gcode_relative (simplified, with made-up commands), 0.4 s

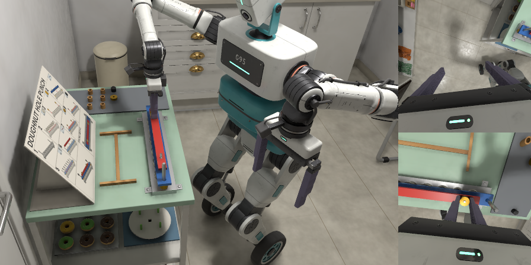R 378 -186 90, 0 0 -100, -46 -89 0, 29. L 430 449 300, 0 0 -100, 0 -100 0, 128. Base. Camera 998 816 972, -50 -59 -64, -79 61 6

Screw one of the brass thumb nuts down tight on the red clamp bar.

T1 G91 G1 X-0.2 Y0.2 Z-0.3 A-0.3 B0.3 C-47.7 S18.1
